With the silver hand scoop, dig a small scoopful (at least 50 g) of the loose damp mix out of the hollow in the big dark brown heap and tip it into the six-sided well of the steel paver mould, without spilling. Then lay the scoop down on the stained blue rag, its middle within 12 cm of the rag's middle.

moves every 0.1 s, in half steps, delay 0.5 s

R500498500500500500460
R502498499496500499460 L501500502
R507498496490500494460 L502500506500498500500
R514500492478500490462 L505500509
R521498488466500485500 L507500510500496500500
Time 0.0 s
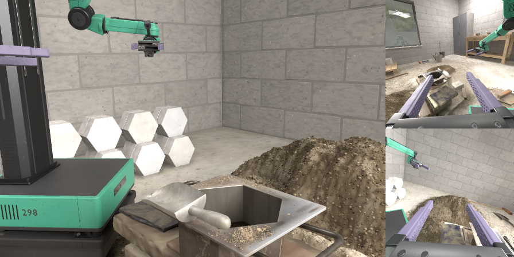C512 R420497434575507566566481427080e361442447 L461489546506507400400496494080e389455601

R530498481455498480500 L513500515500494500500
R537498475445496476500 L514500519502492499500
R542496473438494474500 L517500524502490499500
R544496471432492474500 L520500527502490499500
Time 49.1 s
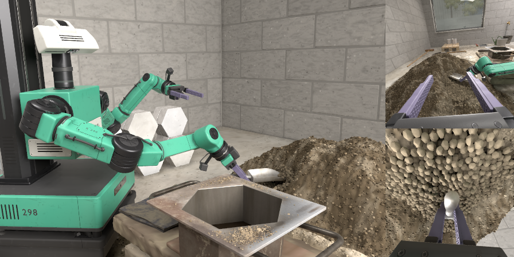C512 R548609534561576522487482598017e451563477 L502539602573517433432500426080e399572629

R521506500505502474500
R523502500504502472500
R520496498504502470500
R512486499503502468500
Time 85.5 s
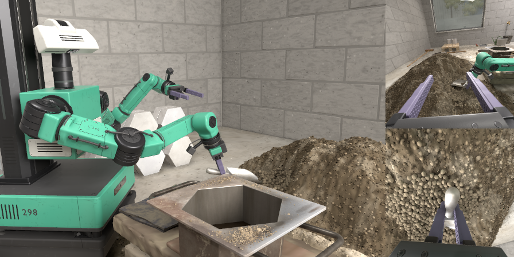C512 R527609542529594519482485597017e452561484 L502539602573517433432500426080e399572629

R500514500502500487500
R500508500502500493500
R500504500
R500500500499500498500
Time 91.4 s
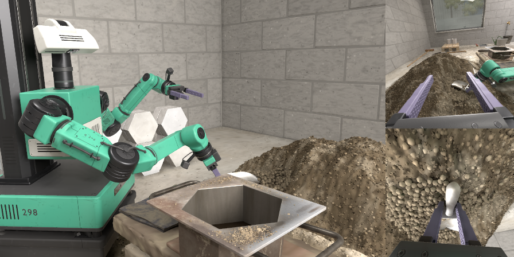C512 R527616542545587522480486597028e448570477 L502539602573517433432500426080e399572629

R502498499504504470500
R502498499505504467500
R504496499505504467500
R504496499505502467500
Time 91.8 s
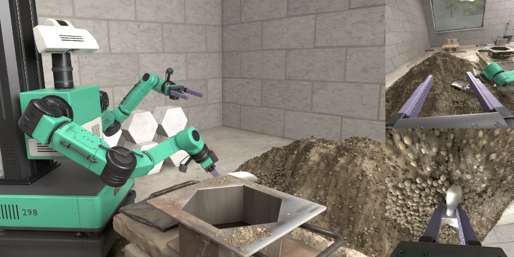C512 R527616541555580522480487597028e446573473 L502539602573517433432500426080e399572629

R502498501503502468500
R502498499504504470500
R502498499503502474500
R502498499503500482500e497504497
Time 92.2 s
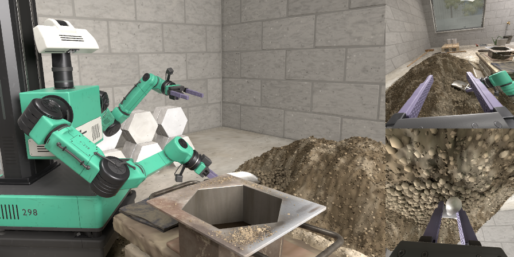C512 R528615541573565522480489597028e441578469 L502539602573517433432500426080e399572629

R502498499501500489500
hold
hold
hold
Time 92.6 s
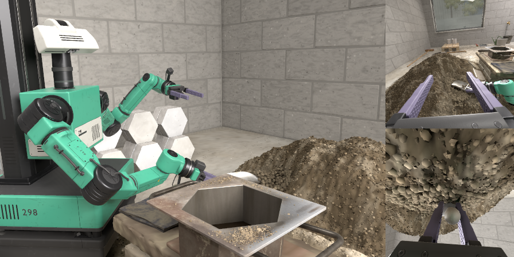C512 R528615541586546522480490598028e436584468 L502539602573517433432500426080e399572629

hold
hold
hold
hold
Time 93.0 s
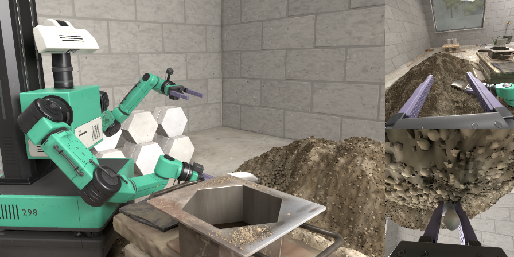C512 R528615541589540522479492597028e435585468 L502539602573517433432500426080e399572629

hold
hold
hold
hold
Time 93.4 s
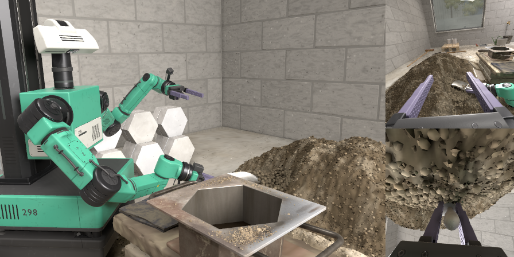C512 R528615541589540522479491597028e435585468 L502539602573517433432500426080e399572629

hold
hold
hold
hold
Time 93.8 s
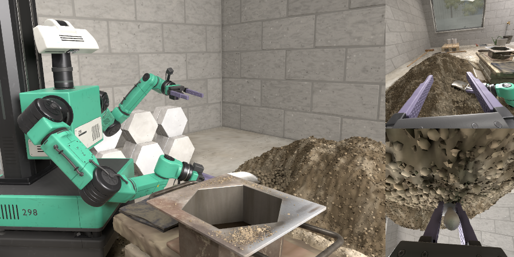C512 R528615541589540522479491597028e435585468 L502539602573517433432500426080e399572629

hold
hold
hold
hold
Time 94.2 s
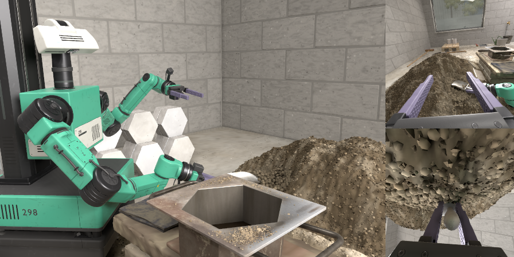C512 R528615541589540522479491597028e435585468 L502539602573517433432500426080e399572629

hold
hold
hold
hold
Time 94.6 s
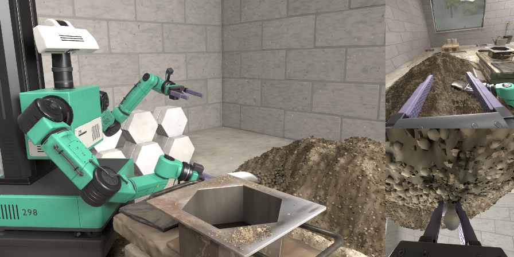C512 R528615541589540522479491597028e435585468 L502539602573517433432500426080e399572629

hold
hold
hold
hold
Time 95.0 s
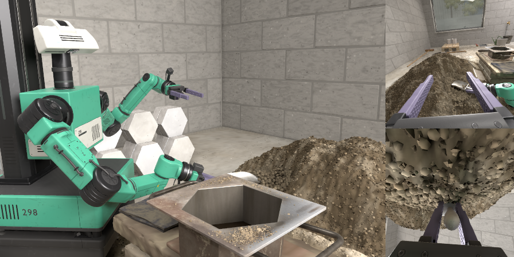C512 R528615541589540522479491597028e435585468 L502539602573517433432500426080e399572629

hold
hold
hold
hold
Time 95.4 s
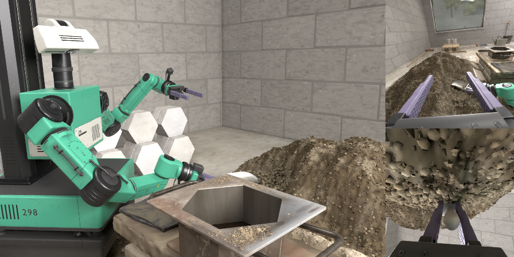C512 R528615541589540522479491597028e435585468 L502539602573517433432500426080e399572629

hold
hold
hold
hold
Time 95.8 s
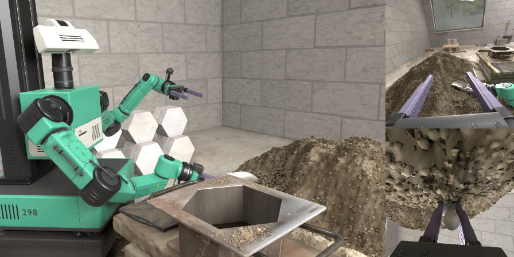C512 R528615541589540522479491597028e435585468 L502539602573517433432500426080e399572629

hold
hold
hold
hold
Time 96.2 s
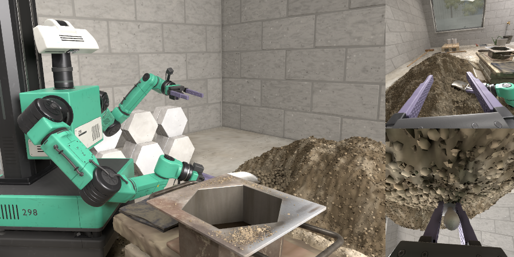C512 R528615541589540522479491597028e435585468 L502539602573517433432500426080e399572629

hold
hold
hold
hold
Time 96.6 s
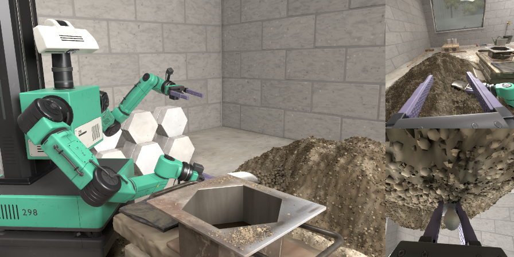C512 R528615541589540522479491597028e435585468 L502539602573517433432500426080e399572629

hold
hold
hold
hold
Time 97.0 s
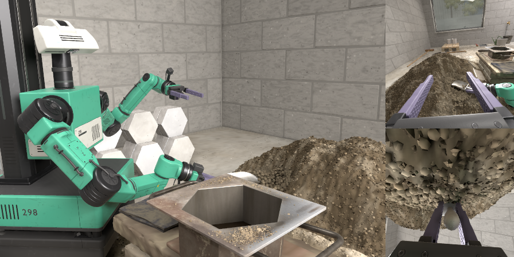C512 R528615541589540522479491597028e435585468 L502539602573517433432500426080e399572629

hold
hold
hold
hold
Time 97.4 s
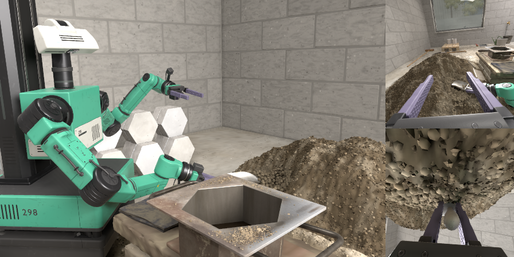C512 R528615541589540522479491597028e435585468 L502539602573517433432500426080e399572629

hold
hold
hold
hold
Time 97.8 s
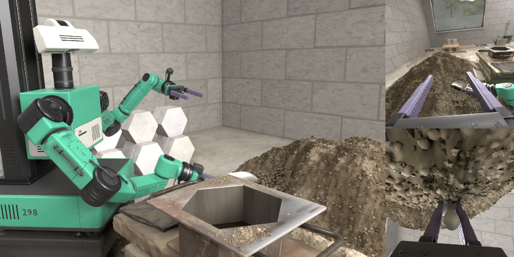C512 R528615541589540522479491597028e435585467 L502539602573517433432500426080e399572629

hold
hold
hold
hold
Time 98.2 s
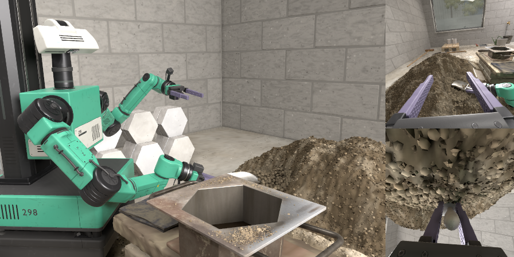C512 R528615541589540522479491597028e435585467 L502539602573517433432500426080e399572629

hold
hold
hold
hold
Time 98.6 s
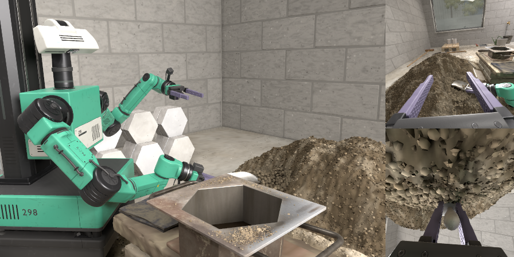C512 R528615541589540522479491597028e435585467 L502539602573517433432500426080e399572629

hold
hold
hold
hold
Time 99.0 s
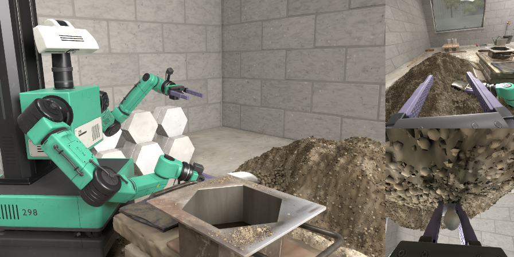C512 R528615541589540522479491597028e435585467 L502539602573517433432500426080e399572629

hold
hold
hold
hold
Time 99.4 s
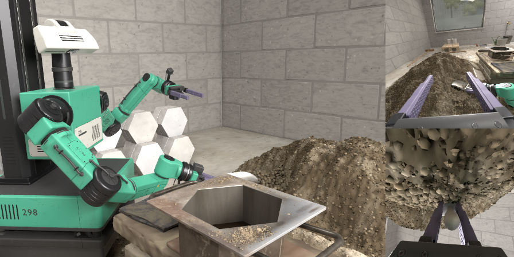C512 R528615541589540522479491597028e435585467 L502539602573517433432500426080e399572629

hold
hold
hold
hold
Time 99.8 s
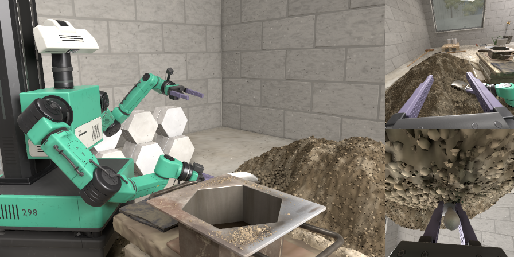C512 R528615541589540522479491597028e435585467 L502539602573517433432500426080e399572629

hold
hold
hold
hold
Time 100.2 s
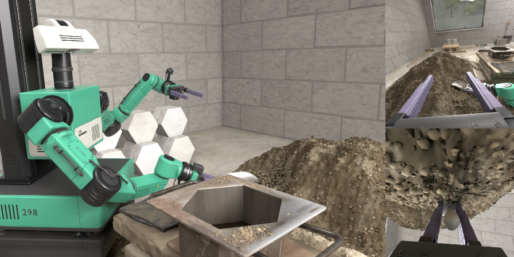C512 R528615541589540522479491597028e435585467 L502539602573517433432500426080e399572629

hold
hold
R502502501503502497500
R507506502
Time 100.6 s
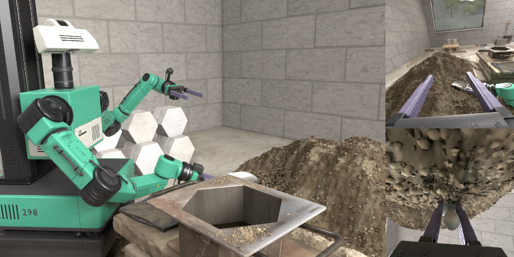C512 R528615541589540522479491597028e435585467 L502539602573517433432500426080e399572629

R509504504503502497500
R509498502
R506498500
hold
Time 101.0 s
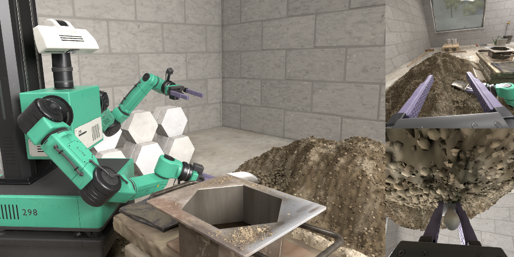C512 R528615541589540522479491597028e435585467 L502539602573517433432500426080e399572629

hold
hold
hold
R502498499500500500472
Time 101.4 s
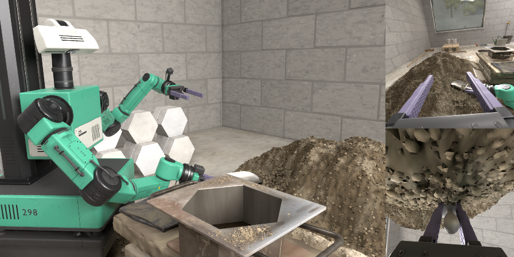C512 R530616542590538522481490598028e435585469 L502539602573517433432500426080e399572629

hold
hold
hold
hold
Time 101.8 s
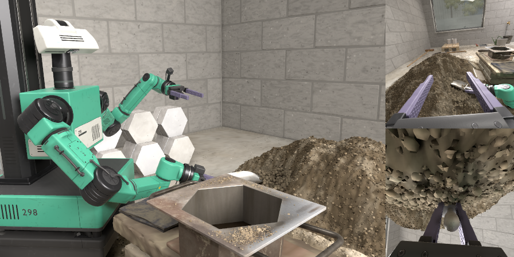C512 R530616542590538522481490598028e435585469 L502539602573517433432500426080e399572629

hold
hold
hold
hold
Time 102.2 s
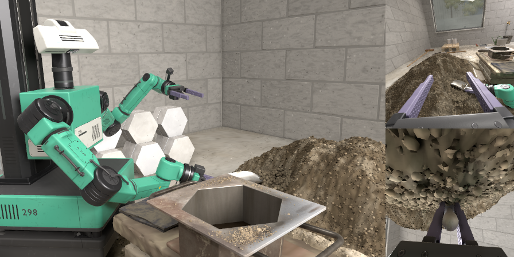C512 R530616542590538522481490598022e435585469 L502539602573517433432500426080e399572629

hold
hold
hold
hold
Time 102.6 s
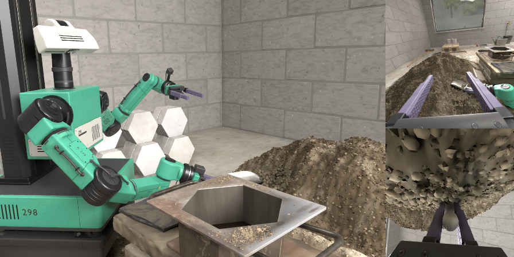C512 R530616542590538522481490598022e435585469 L502539602573517433432500426080e399572629

hold
hold
hold
hold
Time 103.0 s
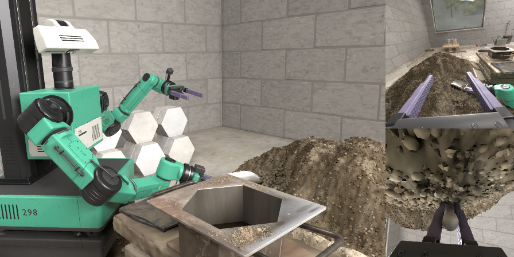C512 R530616542590538522481490598022e435585469 L502539602573517433432500426080e399572629

hold
hold
hold
hold
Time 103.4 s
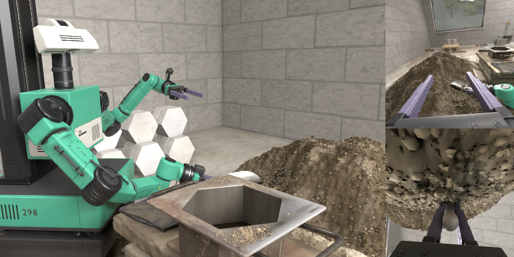C512 R530616542590538522481490598022e435585469 L502539602573517433432500426080e399572629

hold
hold
hold
hold
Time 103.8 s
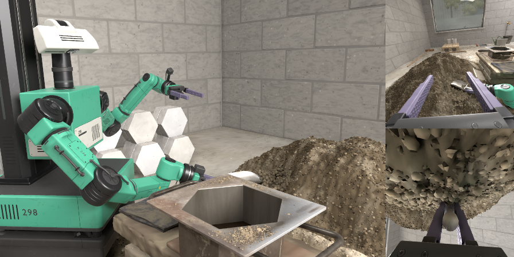C512 R530616542590538522481490598022e435585469 L502539602573517433432500426080e399572629

hold
hold
hold
hold
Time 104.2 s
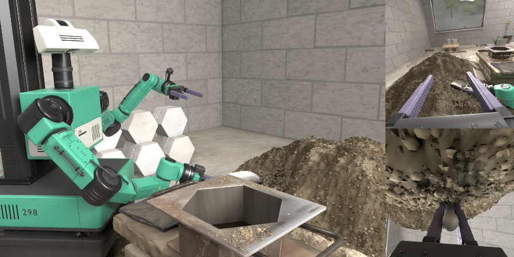C512 R530616542590538522481490598022e435585469 L502539602573517433432500426080e399572629

hold
hold
hold
hold
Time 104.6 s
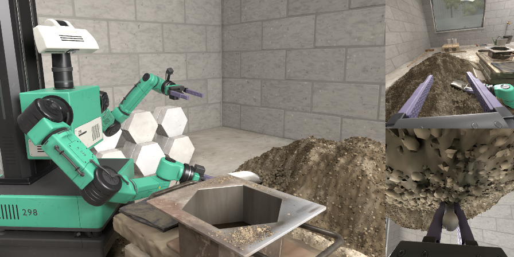C512 R530616542590538522481490598022e435585469 L502539602573517433432500426080e399572629

hold
hold
hold
hold
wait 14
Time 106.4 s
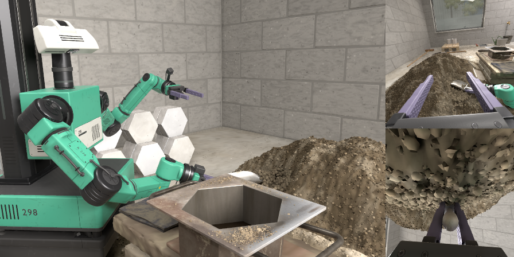C512 R530616542590538522481490598022e435585469 L502539602573517433432500426080e399572629

hold
hold
hold
hold
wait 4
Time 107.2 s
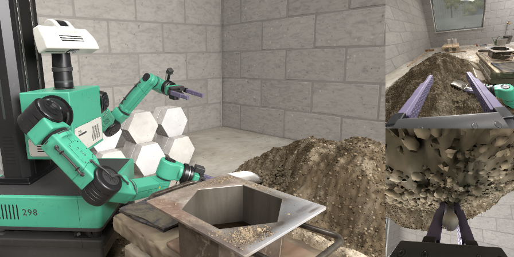C512 R530616542590538522481490598022e435585469 L502539602573517433432500426080e399572629

hold
hold
hold
hold
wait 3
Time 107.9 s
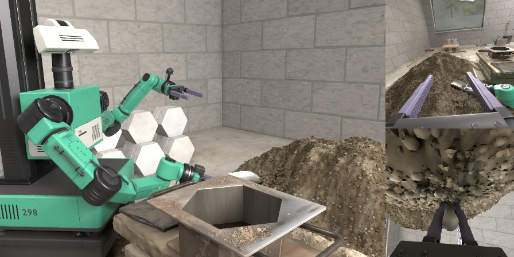C512 R530616542590538522481490598022e435585469 L502539602573517433432500426080e399572629

hold
hold
hold
hold
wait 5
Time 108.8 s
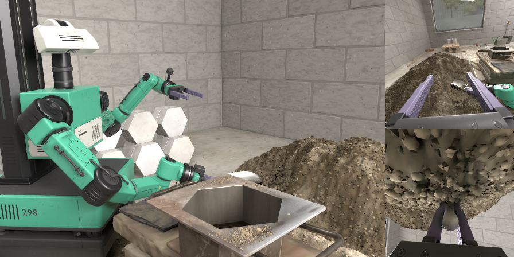C512 R530616542590538522481490598022e435585469 L502539602573517433432500426080e399572629

hold
hold
hold
hold
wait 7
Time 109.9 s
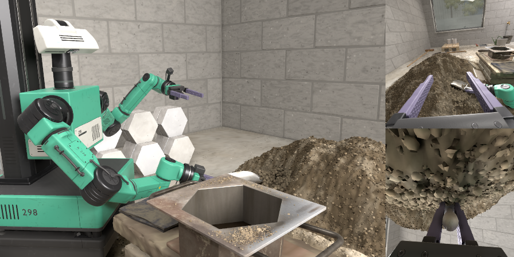C512 R530616542590538522481490598022e435585469 L502539602573517433432500426080e399572629

hold
hold
hold
hold
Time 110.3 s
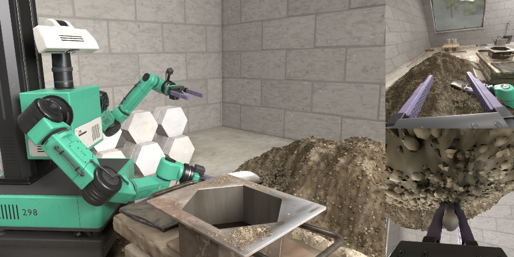C512 R530616542590538522481490598022e435585469 L502539602573517433432500426080e399572629

hold
hold
hold
hold
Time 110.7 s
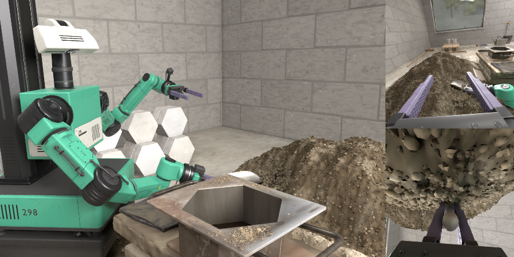C512 R530616542590538522481490598022e435585469 L502539602573517433432500426080e399572629

hold
hold
hold
hold
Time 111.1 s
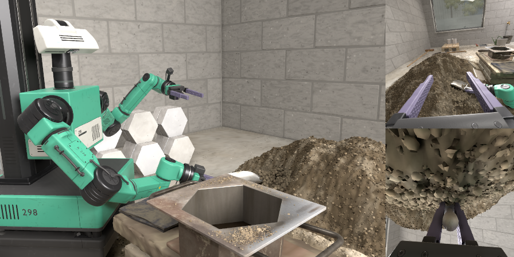C512 R530616542590538522481490598022e435585469 L502539602573517433432500426080e399572629

hold
hold
hold
hold
hold
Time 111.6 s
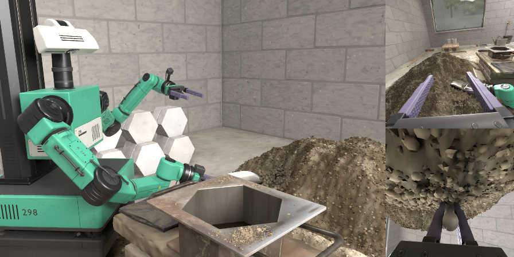C512 R530616542590538522481490598022e435585469 L502539602573517433432500426080e399572629

hold
hold
hold
hold
